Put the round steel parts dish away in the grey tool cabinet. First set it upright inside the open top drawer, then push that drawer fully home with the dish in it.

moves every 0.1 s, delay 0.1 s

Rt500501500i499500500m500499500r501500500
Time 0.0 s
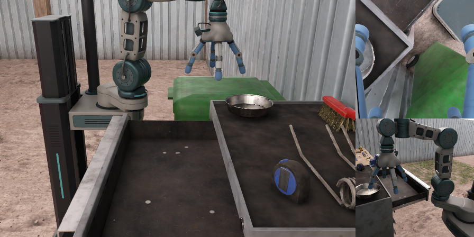C521 R533563536500600500499500600160t500407658i593500658m500593658r407500658e465507555

R500500500500502498500t500512500i488500500m500488500r512500500
R499501497499505494500
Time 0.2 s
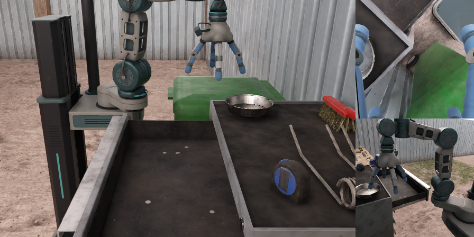C521 R533563536500600500499500600160t500408658i592500658m500592658r408500658e465507555

R498502495498507492500t500511499i489500499m500489499r511500499e479499505
R498502494497508491500t500510499i490500499m500490499r510500499e476500503
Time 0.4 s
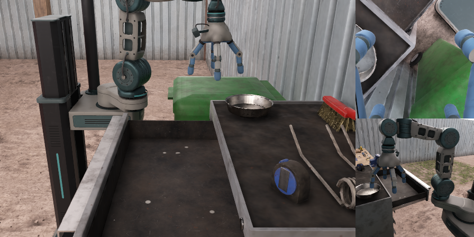C521 R533564535507600499505501600144t500419658i582500658m500582658r418500658e460507556

R498502493497511489500t500511500i489500500m500489500r511500500
R498503492498513487500t500513500i488500500m500488500r512500500
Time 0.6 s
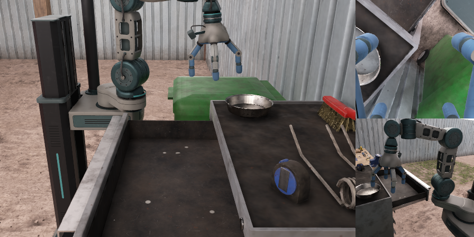C521 R533565533514599496512502599132t500425657i576500657m500576657r424500657e455507557

R498504492498515488500t500513500i488500500m500488500r512500500
R499504492499515489500t500512500i488500500m500488500r512500500
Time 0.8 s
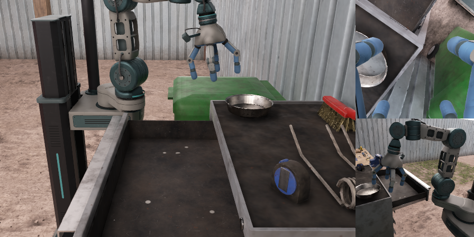C521 R533565532521598494520502598120t500431657i571500658m500571658r429500658e452507557

R499505491500516489500t500512500i488500500m500488500r512500500
R498505491501517490500t500512500i488500500m500488500r512500500
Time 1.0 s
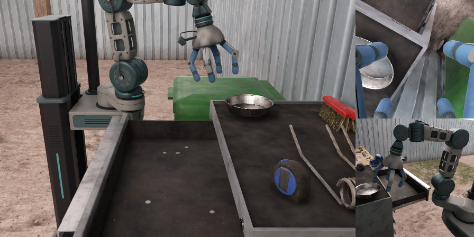C521 R533566530527596491531500595106t500439657i564500658m500564658r436500658e448507558

R498505491503517492500t500512500i488500500m500488500r512500500
R500505491504517493500t500512500i488500500m500488500r512500500
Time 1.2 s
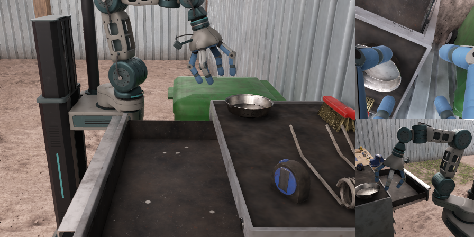C521 R532567528533594488545495589088t500448657i555500658m500555658r445500658e443508559

R500505490504518495500t500512500i488500500m500488500r512500500
R499505491504518496500t500512500i488500500m500488500r512500500
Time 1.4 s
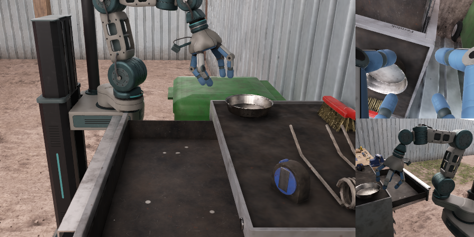C521 R533568526535593487556490582074t500456657i549500658m500549658r451500658e442508560

R499505492505518497500t500512500i488500500m500488500r512500500
R499505492506518497500t500512500i487500500m500487500r513500500
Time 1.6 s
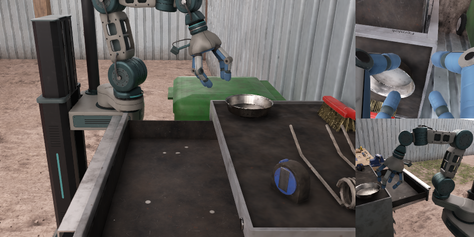C521 R532570524536592485566486574060t500463657i542500658m500542658r458500658e442508560

R499504491506518497500t500505500i487500500m500487500r513500500
R500504492506518497500t500505500i494500500m500494500r506500500
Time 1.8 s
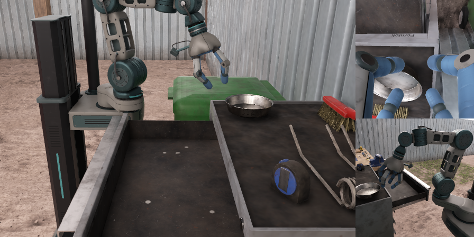C521 R532571522536592485575482564046t500469658i534500658m500534658r466500658e442508560

R500505492506518497500i494500500m500494500r506500500
R500505492505518497500t500505499i495500498m500495498r505500498
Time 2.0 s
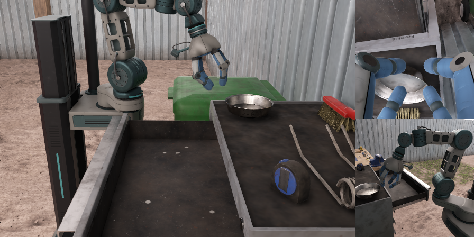C521 R532571520536592484582477552041t500471658i531500658m500531658r469500658e443508560

R499504493505517498500t500501500i497500500m500497500r503500500
R499503495504514498500i499500500m500499500r501500500
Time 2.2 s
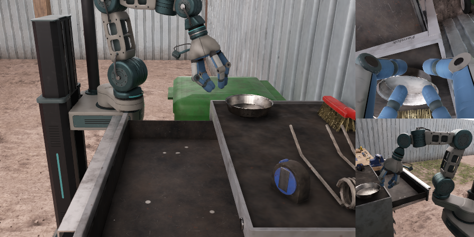C521 R532572519535592483587475543037t500473657i528500657m500528657r472500657e443508560

R500502497
hold
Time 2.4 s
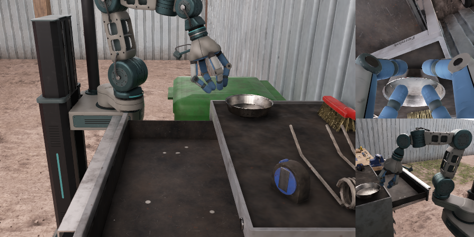C521 R532573518535592482590472534037t500472657i528500657m500528657r472500657e444508560

R500500500500500500500
hold
R501500500
R510504496
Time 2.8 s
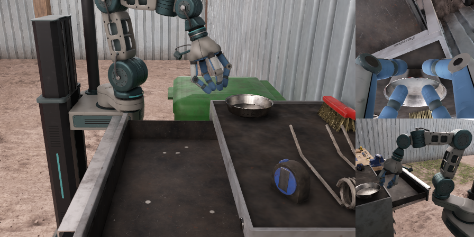C521 R532573518535592482590472534037t500472657i528500657m500528657r472500657e444508560

R520509491501501500500t500504500i497500500m500497500r503500500
R522516490t500512500i488500500m500488500r512500500
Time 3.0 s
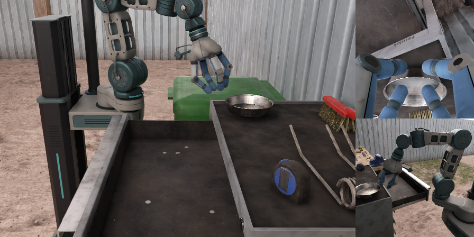C521 R533573517535592482590472534037t500472657i528500657m500528657r472500657e446508560

R518520492t500512500i488500500m500488500r512500500
R512521495t500508500i488500500m500488500r512500500
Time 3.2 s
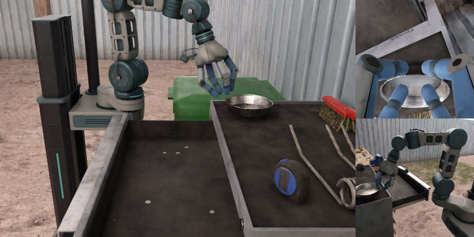C521 R539578515534592483590472533025t500479658i523500658m500523658r477500658e453507557

R508520496t500506497i491500496m500491496r509500496
R504513497t500513493i481500489m500480489r520500489
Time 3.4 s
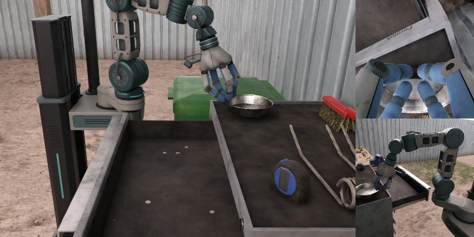C521 R541581514534592483590472533015t500483658i517500658m500517658r483500658e455507556

R501505499t500518489i475500482m500474482r525500482
Rt500513493i480500487m500480487r520500487
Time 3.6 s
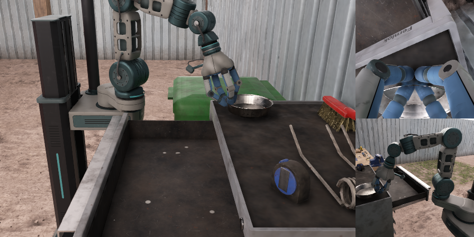C521 R542584513535592483590472533007t500487655i513500655m500513655r487500655e457507555

Rt500514491i477500485m500478485r522500485
R500500500t500513493i479500487m500480488r519500488
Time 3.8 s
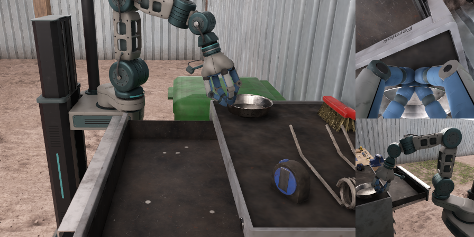C521 R542584513535592483590472533004t500488655i512500655m500511655r489500654e457507555

Rt500514492i479500486m500480487r520500487
hold
Ri478500486m500479486
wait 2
R498489500497500497500
R494478500495501494500
R487472496496504494500t500515491i477500484m500478485r522500485
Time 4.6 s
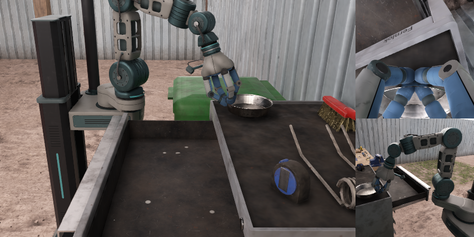C521 R542582513537591481590471533004t500488655i512500655m500511655r489500655e453507557

R480474489498506496500
R475484478499508498500t500517489i473500481m500474481r526500481
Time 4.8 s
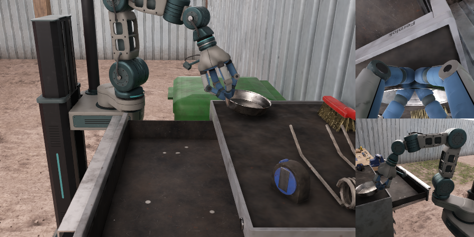C521 R540578513539589478589469532004t500488655i512500654m500511655r489500655e450507558

R471494469499510499500t500519488i470500478m500471478r529500478e485500498
R467500462500512499500t500520487i469500477m500469476r531500476
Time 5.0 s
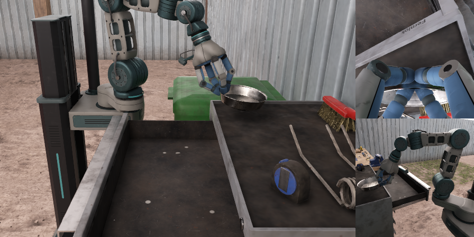C521 R533574507539589475591467526004t500488654i511500654m500511655r489500655e445507559

R465500458500512499500
R464500458499512499500
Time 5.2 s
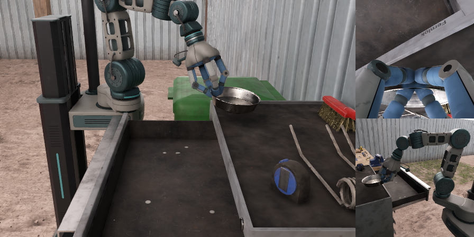C521 R528574501537589472592467520004t500489654i511500654m500511655r489500655e444507558

R465500458499513500500
R465500458499513500500
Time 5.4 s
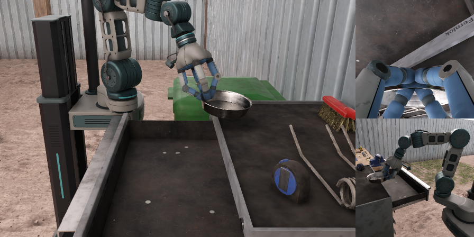C521 R519574489535588468594467510003t500489654i511500654m500511655r489500655e443507557

R465500458499512500500
R464500458499512499500
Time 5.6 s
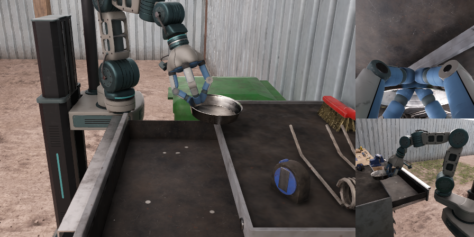C521 R512574480531589465594467501003t500489654i511500654m500511655r489500655e443507555

R464501459499513499500
R465504459499514500500
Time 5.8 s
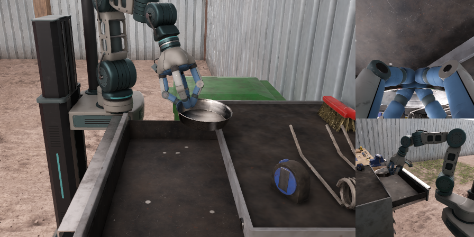C521 R504575471528588463594467493003t500489654i511500654m500511655r489500655e443507552

R468509462499515500500
R473520467499513500500
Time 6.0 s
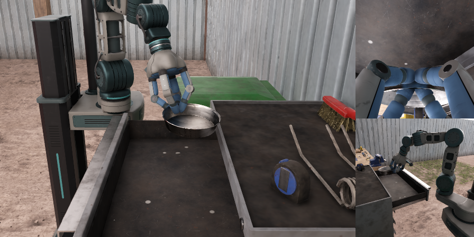C521 R497576463524589460593467483003t500489654i511500654m500511655r489500655e444507548

R479532474499510500500
R487544484499507500500
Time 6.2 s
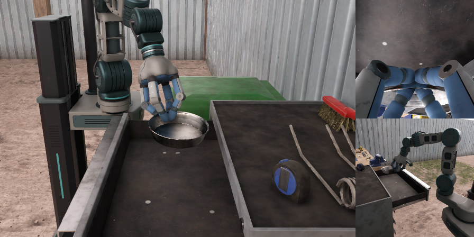C521 R492581456520589458591467475003t500489654i511500654m500511655r489500655e445507544

R495551493499506499500
R500552499499505499500
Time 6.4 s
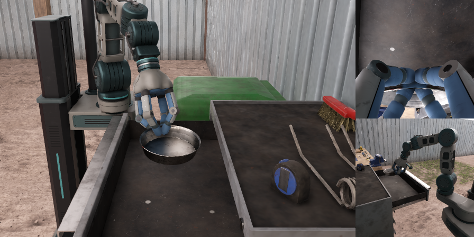C521 R489591453518589457590467471003t500489654i511500654m500511655r489500655e447508540

R502549501499505500500
R502539502500503501500
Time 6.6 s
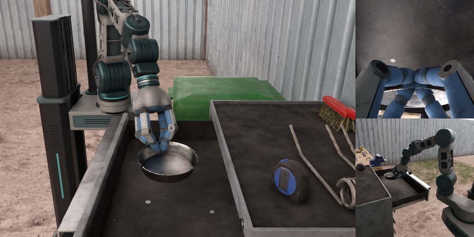C521 R489602452517588457588467467003t500489654i511500654m500511655r489500655e450509535

R502529502501502501500
R501520502
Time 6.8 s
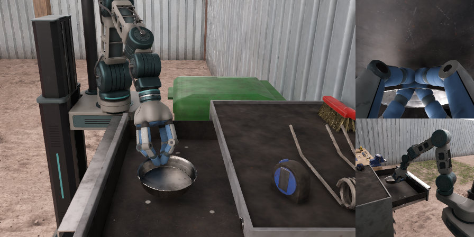C521 R490610452515589457588468465003t500489654i511500654m500511655r489500655e453510532

R501516501501500500500
R501509501501500500500
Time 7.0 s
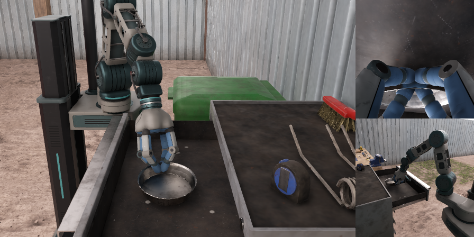C521 R490614452515589457588468464003t500489654i511500654m500511655r489500654e454511530

hold
hold
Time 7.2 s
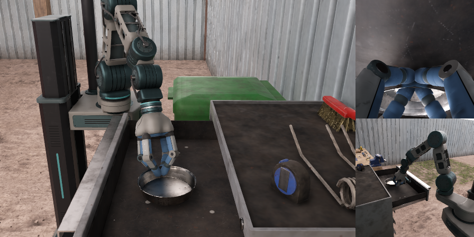C521 R490615452515590458588469464003t500489654i511500654m500511654r490500654e454511529

Rt500515491i476500484m501477484r523500484
R500499501t500505497i491500495m500492495r508500495
R500498501t500499500i501500500m500501500r499500500
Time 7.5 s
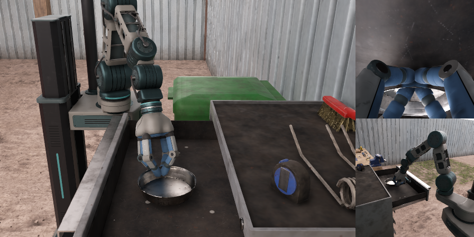C521 R490615453515590458588469464004t500488654i512500654m500511655r489500655e454511530

R500494502t500497500i503500500m500503500r497500500
R499482505t500495500i505500500m500505500r495500500e490496512
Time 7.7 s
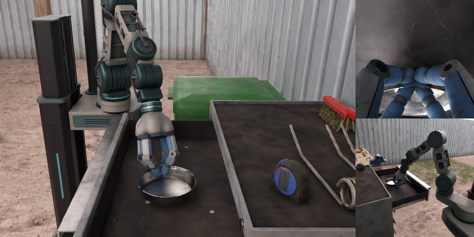C521 R490615453515590458588469464007t500487655i513500655m500512655r488500655e454511530

R496468508501500500500t500481501i519500501m500520501r480500501
R492455506504502500500t500470501i536500501m500536501r466500501
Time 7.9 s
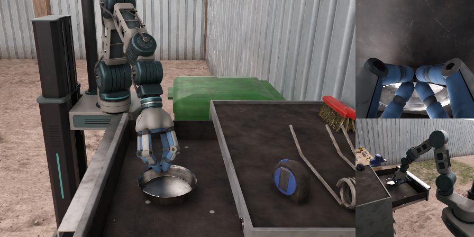C521 R489608454515590458588469464019t500480655i519500655m500518655r482500655e451509534

R488449502508505500500t500459501i544500501m500541502r460500502
R478451500511507500500t500461501i542500501m500541501r459500501
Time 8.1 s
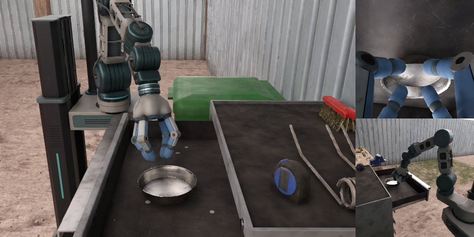C521 R487598455514592462587470460067t500457657i544500657m500543657r459500657e448508538

R466458500512507500500t500464501i538500501m500539501r460500501
R454474502511507500500t500463500i532500501m500539500r460500500
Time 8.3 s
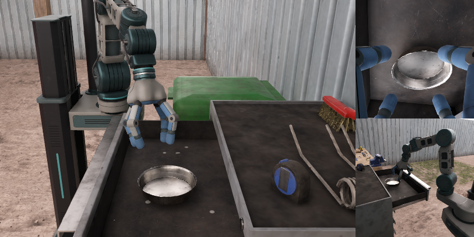C521 R481589455512594469584474453114t500432657i567500658m500566658r435500658e445508539

R446491505510506500500t500474500
R442501507510506499500i516500499
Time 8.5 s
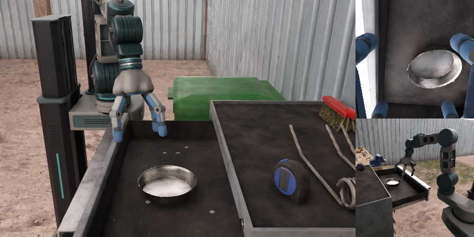C521 R470586456511596475582477448159t500410658i585500658m500588658r413500658e441508539

R441504507509505499500r494500499
R442505507508505500500
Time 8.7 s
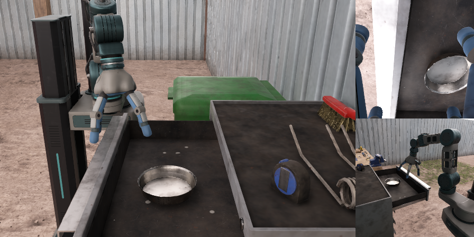C521 R458587458511598481580480443160t500406657i592500658m500593658r407500657e436508539

R442505507508505500500
R443506507509506500500e475502490
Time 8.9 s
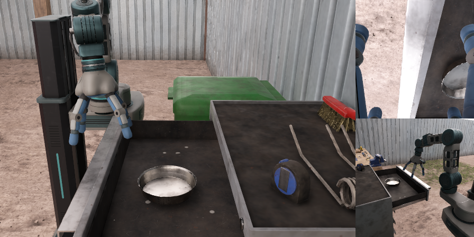C521 R449588459510598485579483441160t500406657i593500657m500593658r407500657e434508539

R444509507510506500500
R451519506509505500500
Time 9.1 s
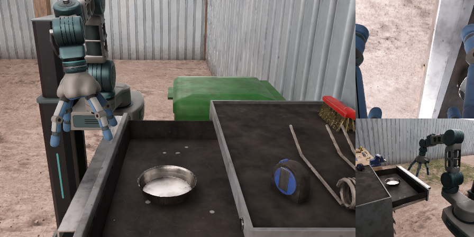C521 R434590461510599493575488435160t500406657i594500657m500593658r406500657e426508535

R462530505507504500500
R477534503505503500500
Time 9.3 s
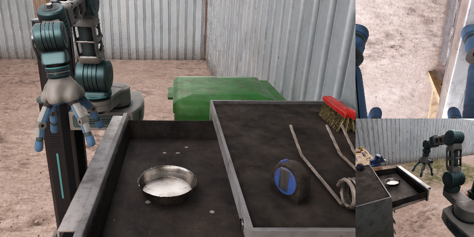C521 R425596462510599498573491432160t500406657i594500657m500593658r406500657e423509532

R490531502503502500500
R498519501
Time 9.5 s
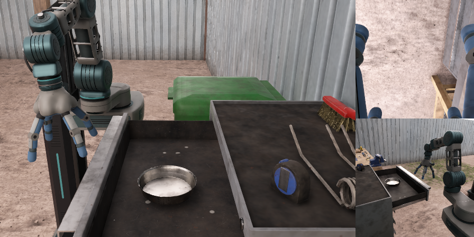C521 R423603462510599500572493431160t500406657i594500657m500593658r406500657e422511529

R500507500
hold
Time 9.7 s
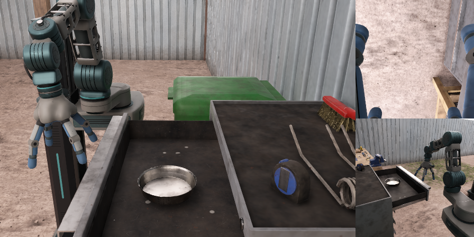C521 R423605463510599500572493431160t500406657i594500657m500593658r406500657e422511528

hold
R501500500
R502500500
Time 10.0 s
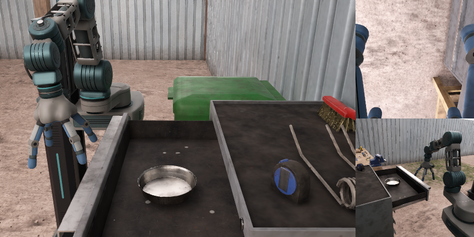C521 R423605462510599500572493431160t500406657i594500657m500593658r406500657e422511528

R509500500500501500500
R517500500
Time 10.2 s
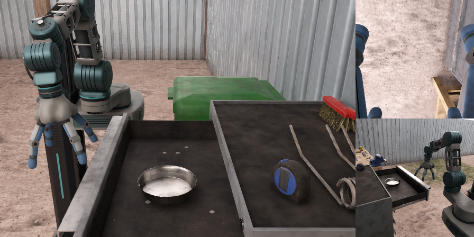C521 R423605462510599500572493431160t500406657i594500657m500593658r406500657e422511528

R525500501
R530500501
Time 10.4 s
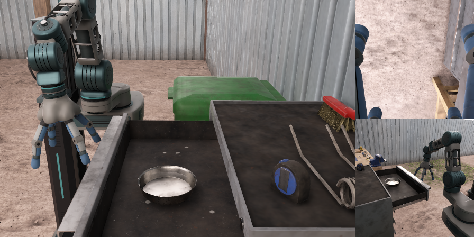C521 R426605462510599500571493430160t500406657i594500657m500593658r406500657e423511528

R541501500
R552501500m500502499
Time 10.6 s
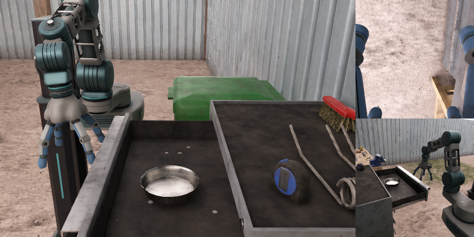C521 R433604463510599500571493430160t500406657i591500658m500592658r406500657e428510528

R558501500i503500499m500503499
R559501500i504500498
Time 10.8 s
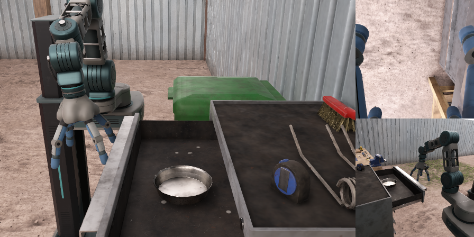C521 R443605463510599500571493430160t500406657i591500658m500591658r406500657e433510528

R558500500m500504498
R557500500i505500498
